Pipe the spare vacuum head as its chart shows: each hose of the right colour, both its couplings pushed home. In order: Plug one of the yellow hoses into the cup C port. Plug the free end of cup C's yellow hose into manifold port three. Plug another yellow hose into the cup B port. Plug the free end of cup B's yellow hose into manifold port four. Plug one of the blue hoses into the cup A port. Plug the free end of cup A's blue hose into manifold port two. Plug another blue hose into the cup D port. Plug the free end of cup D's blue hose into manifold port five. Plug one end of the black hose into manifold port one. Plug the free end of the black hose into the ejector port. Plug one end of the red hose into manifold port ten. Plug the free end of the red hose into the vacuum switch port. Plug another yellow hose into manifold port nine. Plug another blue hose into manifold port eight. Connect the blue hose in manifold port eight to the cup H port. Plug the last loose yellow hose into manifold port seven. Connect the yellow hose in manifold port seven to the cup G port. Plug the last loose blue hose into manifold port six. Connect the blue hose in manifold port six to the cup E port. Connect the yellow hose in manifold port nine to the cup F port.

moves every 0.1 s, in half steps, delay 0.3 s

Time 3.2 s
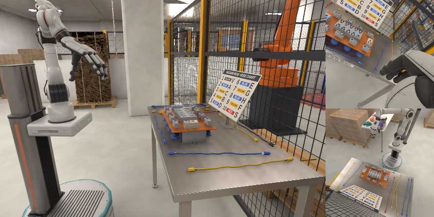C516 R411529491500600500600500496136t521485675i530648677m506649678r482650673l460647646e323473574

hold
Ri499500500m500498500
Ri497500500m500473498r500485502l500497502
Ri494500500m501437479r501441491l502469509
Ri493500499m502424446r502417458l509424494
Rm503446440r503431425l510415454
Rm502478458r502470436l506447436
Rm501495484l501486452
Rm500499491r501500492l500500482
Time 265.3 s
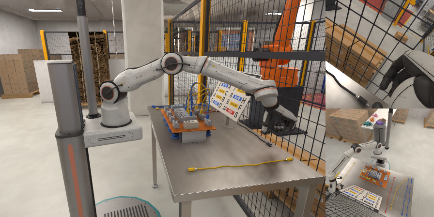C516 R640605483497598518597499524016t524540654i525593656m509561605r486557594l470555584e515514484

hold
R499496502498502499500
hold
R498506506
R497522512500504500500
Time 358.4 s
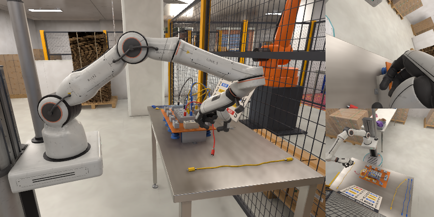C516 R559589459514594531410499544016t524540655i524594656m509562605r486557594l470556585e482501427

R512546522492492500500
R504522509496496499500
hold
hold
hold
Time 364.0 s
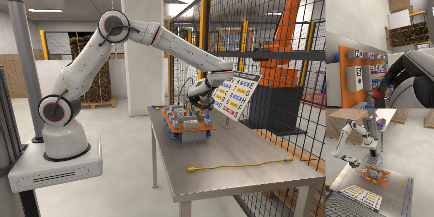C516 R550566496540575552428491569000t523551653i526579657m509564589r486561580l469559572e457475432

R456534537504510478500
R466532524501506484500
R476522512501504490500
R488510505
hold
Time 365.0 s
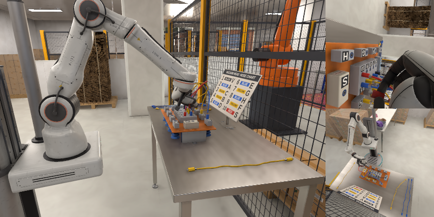C516 R539571508561561550437500578000t525551654i526579657m509564589r485561579l468559572e442467434

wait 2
R500500500504500495500
R502502501512500489500
R503504505522502481500
R506508508531502473500
R510512509531504471500
R512512508529504473500
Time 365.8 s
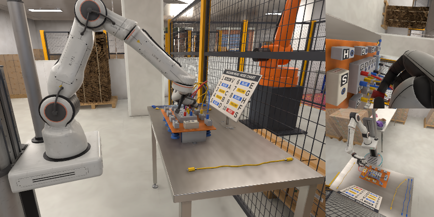C516 R540571509566552555437498578000t525551654i526579657m509564589r485561579l468559572e443467434

R510512507520502481500t504522490
R507516506513500489500
R503508503506500493500
R500502500
hold
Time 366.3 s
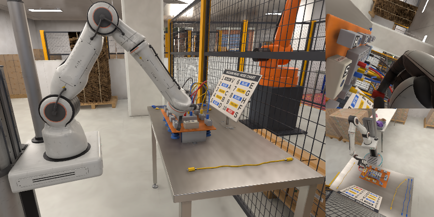C516 R544573512575526561438493578000t525551654i526579657m509564589r485561579l468559572e454473435

hold
hold
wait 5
R499522498
R499544498
R499546498
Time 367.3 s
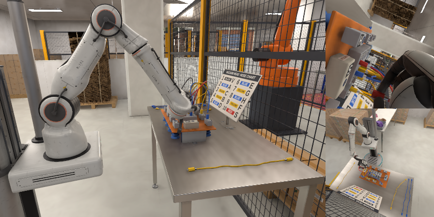C516 R544573512575525561438493578000t525551654i526579657m509564589r485561579l468559572e455474435

R499536498
R498526499
R498518499
R498512499
R499508498
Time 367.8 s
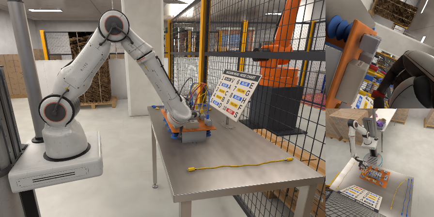C516 R544583512575525561438493578000t525551654i526579657m509564589r485561579l468559572e462479437

R499506498
R499504498
R497502495
R494502492
R495504496
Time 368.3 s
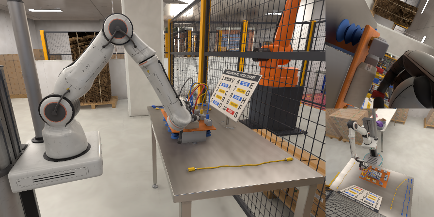C516 R544586512575524561438493578000t525551654i526579657m509564589r485561579l468559572e463481437

R499506502
R499508502
R498508499
hold
hold
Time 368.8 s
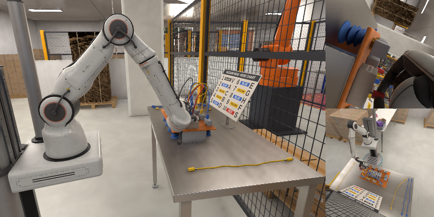C516 R544587512575524561438493578000t524551654i526579657m509564589r485561579l468559572e464481437

hold
R502504501
R502506501
R501510498
R501512496
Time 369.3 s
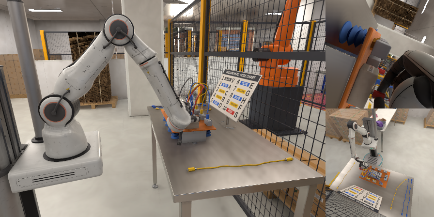C516 R544588512575525561438493578000t524551654i526579657m509564589r485561579l468559572e464481437

R502516501t505521491i505477485
R503518503
R500520500t504522489i505478486
R499516496
R501516498
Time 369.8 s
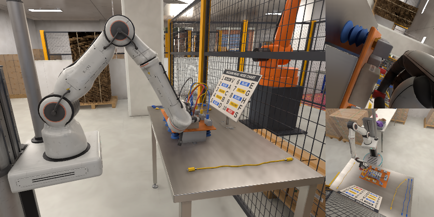C516 R544589512575525561438493578000t524552654i526579657m509564589r485561579l468559572e465482437

hold
hold
R498502499
R496492499
R496492499
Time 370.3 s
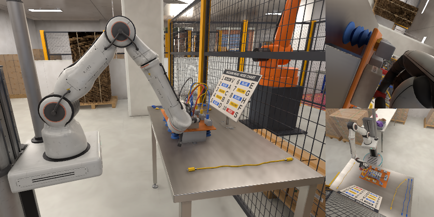C516 R544589512575525561438493578000t522552653i526580657m509564589r485561579l468559572e466483437

hold
hold
R499498498t501511495i502488494
Rt499500500i500499500
R498500499t500499500i500501500
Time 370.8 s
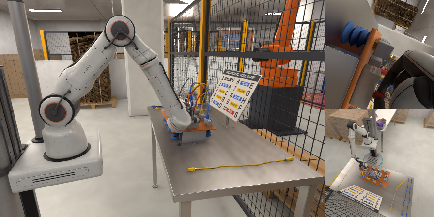C516 R544589512575525561438493579000t524552653i526580657m509564589r485561579l468559572e465482437

Rt500499500
Rt501499499i500501499
R497498497t501498499i500502499
R486496490t501491502i499511499m500499506r500497504l501498503
R476494481502500501500t500488501i499513499m500499508r501496505l501497505
R472488475501500502500t500493501i499509500m500499508r501498509l501497508
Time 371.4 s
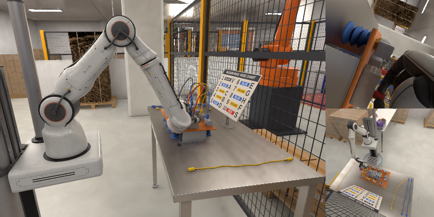C516 R544589512575525561438493578003t524549654i526582657m509564589r485561579l468559572e465482437

R469482470500498506500t500499500i500502501m500500509r500499506l501499506
R475474464496494520500i500499501m500500508l501500504
R482472453494490536500m500500506r500500503l501500502
R491476431489492547500r500500503l501500503
R498484412483494551500r500500503
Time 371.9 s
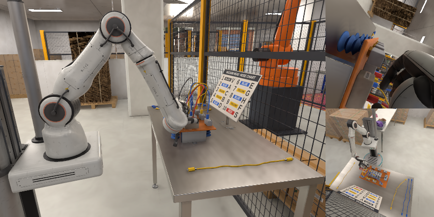C516 R537586506573528562438490578017t524539655i525594657m509562601r486557589l469556581e459477433

R506492393476498555500r500500503l500500502
R513502383471502556500
R520510379469506556500
R522520379466508553500
R523526382462510552500
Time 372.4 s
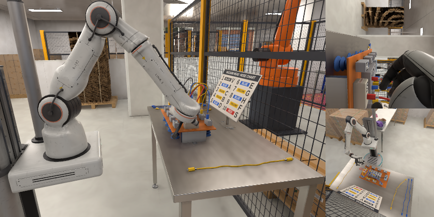C516 R535584484549565559442474577016t524540655i525593657m509562605r486557593l469556584e455474424

R523532384460514551500
R521542390456516552500
R518550399454516553500
R512556420455516549500
R506558443458514544500
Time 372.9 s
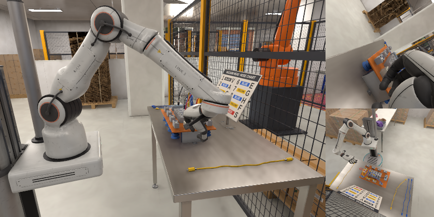C516 R539593451512594531462476589016t524540655i525593657m509562605r486557594l469556585e466483416

R501550467465512534500
R498536485475508522500
R497516495485504510500
R498504501
hold
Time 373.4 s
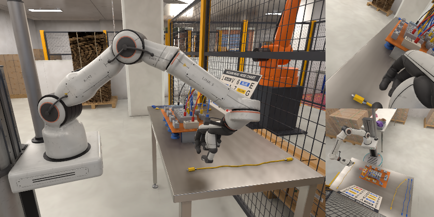C516 R540607432474596498479496598016t524540655i525593657m509562605r486557594l469556585e479498416

hold
hold
hold
R489514503
R477528506500498500500
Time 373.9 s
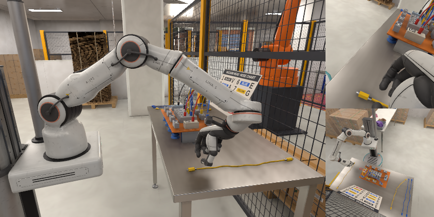C516 R539608432471596494480500598016t524540655i525593657m509562605r486557594l469556585e479499416

R471538506500496500500
R473540507
R476538505
R480534503500498500500
R487526501
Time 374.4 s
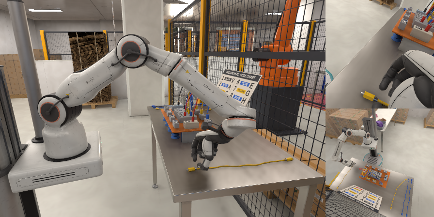C516 R534616433471596493478500598016t524540655i525593657m509562605r486557594l469556585e480499417

R492520500
R494508498
hold
R496504499
hold
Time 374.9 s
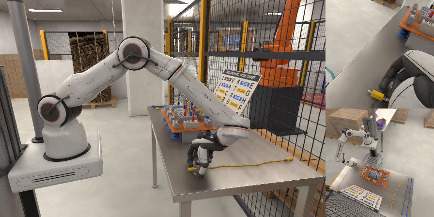C516 R531622434471596493477500597016t525540654i525593656m509562605r486557594l469556585e481500417

Ri499501500
Ri499501501
R496502499t499499500
R496500499
hold
Rt500499501
hold
Rt501503501i500498501
Rt500505500i500495500
Rt500505500
R498502499i501495500
Ri500495500
Rt500501500
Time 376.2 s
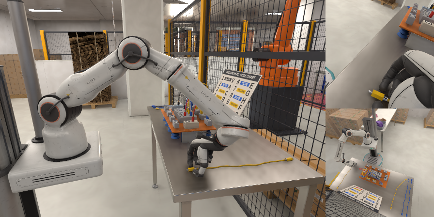C516 R531622434471596493477500597010t524544655i525589656m509562605r486557594l469556585e480500417

Rt500502500i500496500
Rt500503500i501496500
Rt500504500i501496500
Ri501496500
Rt500499500i499500500
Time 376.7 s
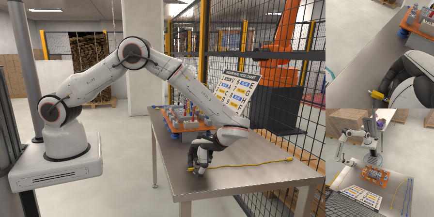C516 R531622434471596493477500597004t525547654i526583656m509562605r486557594l469556585e480500417

Rt500501499i500499499m500500499r500500499l501500499
Rt500502499i500498498m500500496r500500496l501500497
Rm500500495l501501496
Rt500503499i500497499m500500495r500500496
Rt500503500m500500496r500500496l500501496
Rm500500496r500501496
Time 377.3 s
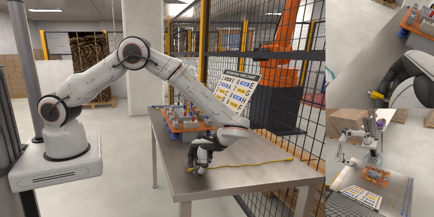C516 R531622434471596493477500597002t525548654i526581656m509562602r486557591l470556582e481500417

Rm500500498
R498494501i500497499m500500501r500501500l501500501
R498488501t500503499r500500502
R498484499m500500503l500499502
R498482499501500498500t500503499i500497499r499500502
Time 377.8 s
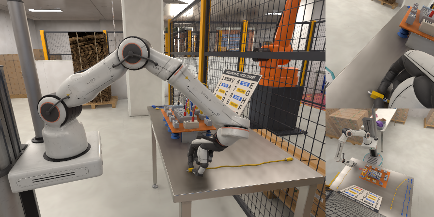C516 R531622434471596493477500597001t525549654i526581656m509562597r486558586l470557578e480500417

R496476499502502494500t500503499
R496468501503506488500t500504499i501496499m500500499r500500499l501500499
R493452504504512478500t500505498i501495498m500500497r500501498l501501498
R488440511505516468500t500506498i501494498r500501497l501501497
R486432519505520462500i501493497m500500497r500501497
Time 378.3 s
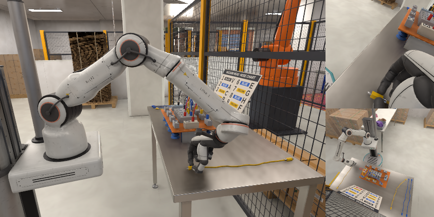C516 R531618434473596494478500597000t525550654i526580656m509562599r486558589l469556580e478497417

R485432523506522458500t501507497
R485432529506522456500t501508497i501492496
R488434536504524455500t501509496i502491495
R488434542505526454500t501510496
R493434548505528454500i502490495m499500501
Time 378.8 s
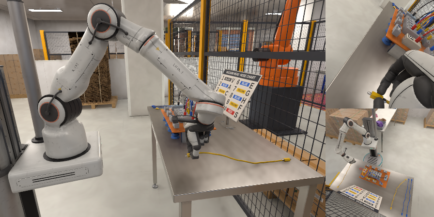C516 R530602439507600500496500600000t524551654i526579657m510562595r486559585l470557577e450471419

R498436551505528454500t501511495
R504442551506528458500i502489494
R510452545506526464500
R516460540504522470500t501512494i502488493m500501499
R516462538505520474500
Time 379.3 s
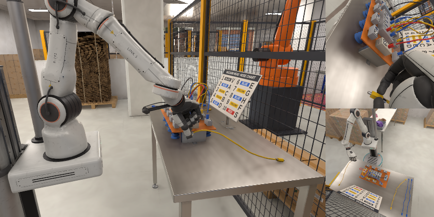C516 R531584451547588496522493597000t525551654i526579657m509562596r486559585l470557577e418460426

R515462535504518478500t501513494i502487493
R516464532505516483500t502514493i503486492l500500499
R514464531504516485500
R511464528504516487500t502515493i502485491m500500499r499501499l500501499
R507464527503516488500
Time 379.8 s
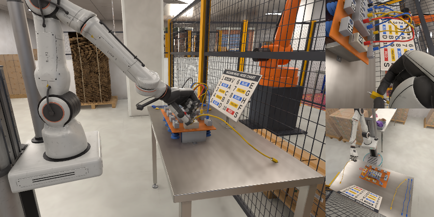C516 R536573460564576486539483590000t524551654i526579657m509563595r486559585l470557577e408459427

R503466526501514488500t502516492i502484490m500500498r500501499
R500466523501514490500
R494466519502514492500t502517491i504483490r500500498l501500499
R491466518502512494500
R485466516500512494500t502518490i504482489m500500499
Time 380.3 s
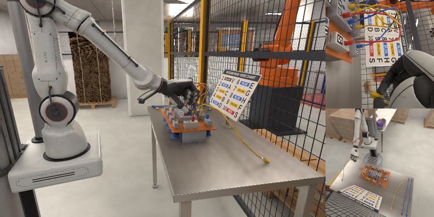C516 R538564466568569478551477583000t525551655i526579657m509563593r486560584l469558576e403459426

R480464517501514496500
R473466515501514498500t502520490i504481488r500501499l500501499
R469464514498512499500
R466466511498512501500t502521489i504480487m500501499r500501499
R464464510499512504500
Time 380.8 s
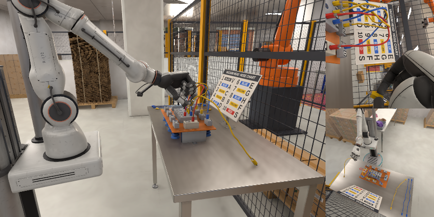C516 R534555471568567470560473575000t525551655i526579657m509563592r486560582l470558575e397460422

R457466511498510506500t502521488i503479486m500500498r500500499l500500499
R453464512496510507500
R449464512495510511500t502522488i503478486m500500499r499501498
R441464516494510515500
R438466522493508517500
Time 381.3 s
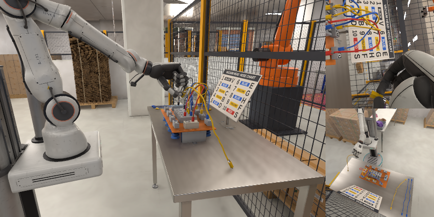C516 R523546474563568462568476570000t525552655i528579657m509563590r486560581l469559573e390462413

R437472532492506521500
R446486543490502522500
R465506559489498518500
R484528577488496511500
R505548593488494505500
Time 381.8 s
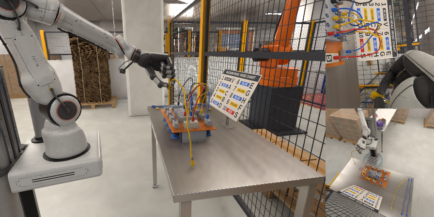C516 R506538480551573454574490567000t525552655i526579657m509564590r485561580l469559573e391463407

R518560603489490501500
R529566604491488495500
R532568599494486492500
R535570595496484491500
R538568592497484489500
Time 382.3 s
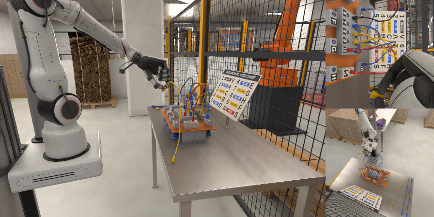C516 R505549503549570449570503571000t525552655i526579657m509564590r485561580l469559573e408459430

R536560579499486489500
R529550565500486492500
R523534542502488492500
R515520527
R507508510503494497500
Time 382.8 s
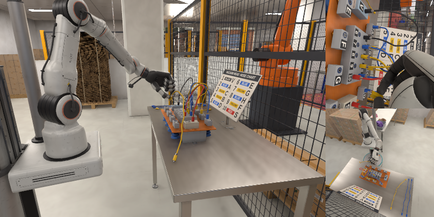C516 R515566528560563450562503578000t525552655i526579657m509564590r485561580l469559573e421465455

Rm500501499l501500499
R501496496502498499500t503519490i504480487
Rt502515492i503484490m500501498r500501498l500501499
Rt502511495i502488493m500500498l500501499
Rt502510495i502489493m500500499
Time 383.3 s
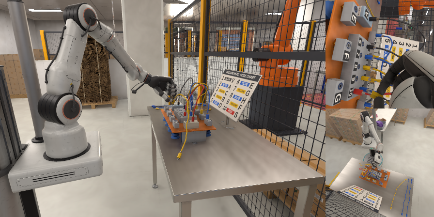C516 R518571533564561454558501581000t525552655i526579657m509564589r485561580l469559572e422467459

Rt501510495l501500500
hold
hold
hold
R506500502496494491500
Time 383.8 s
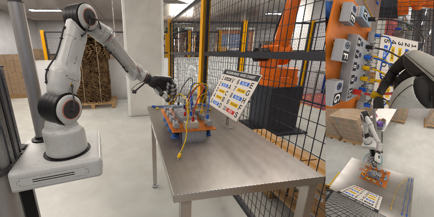C516 R518570533564562454558500581000t525552655i526579657m509565588r485562578l468560571e422466459

R515502506491486481500m500499501r500500501l501499501
R524508511484476470500t501511495i502488493
R534510514480468461500
R541516516479464459500t501514493i502486491
R543520518481468463500t502516492i503484490
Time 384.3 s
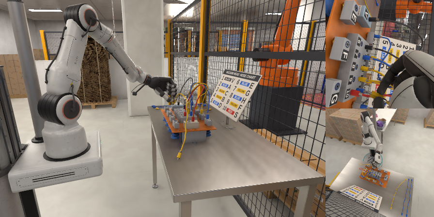C516 R521570535572553456552499585000t525552655i527579657m509564588r486562579l469560572e424468462

R537528517487478473500t502518491i504482489
R528528512494488486500t503520489i504480487
R513516504t503523488i503478485
hold
Rt503521489i505479487
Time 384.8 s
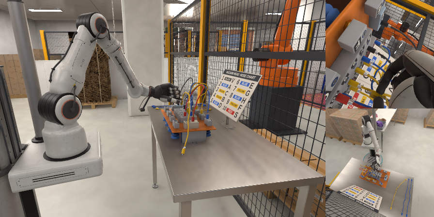C516 R532574540593523470530501595000t526552655i528579657m509564589r486561579l469559572e431474470

R499498498t502517491i504483490m500501499r500501498l500501499
Rt502513494i503487493m500501498l500501498
Rt501510495i502489494m500501499l500501499
R499498496l501500501
Rm500500501r499500501
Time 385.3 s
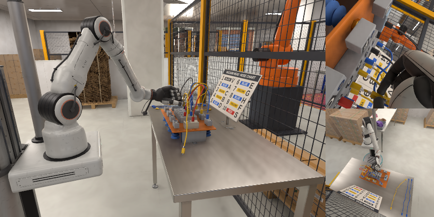C516 R533576542594521472528501596000t525551655i526579657m509564588r486562579l468560571e433476472

hold
hold
hold
hold
hold
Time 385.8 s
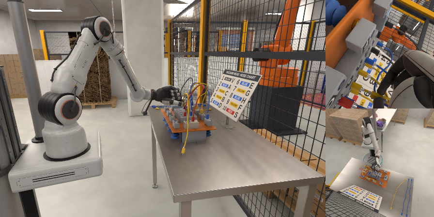C516 R534576541594521472528501596000t525551655i526579657m509565588r485562579l468560572e433476471

hold
hold
R499510496
R499524498
R499532498
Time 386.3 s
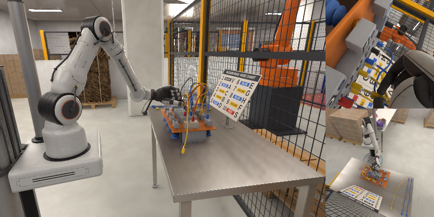C516 R534576541594521472528501596000t525551655i526579657m509565588r485562579l468560572e433476471

R499530498t501513493i503487492m500499501r500499500l501499500
R499526498t501512494i503488493
R499518498
R499512498t501511495
R499508498t501510495i501489494
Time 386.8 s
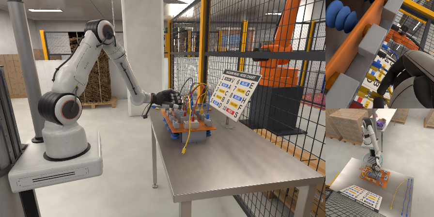C516 R533583541594521472528501596000t525551655i526579657m509564588r485561579l469560572e435480476

R499504498
R499504498
R495504496t501512494i501488493
R491504495
R495504495t501514493i502486492
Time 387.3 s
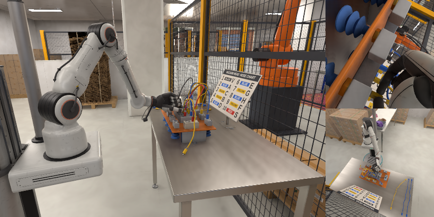C516 R533586541594521472528501596000t525551655i527579657m509564589r485561579l469559572e436481477

R499504496t502516492i503484490
R499508496t503519490i504482488
R499508496t503521489i504480487
Rt504523487i505478485
hold
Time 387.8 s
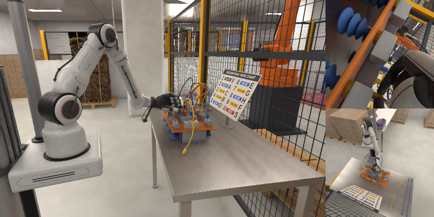C516 R533587541594521472528501596000t525551655i526579657m509564589r485561579l469559572e436482478

hold
hold
hold
hold
hold
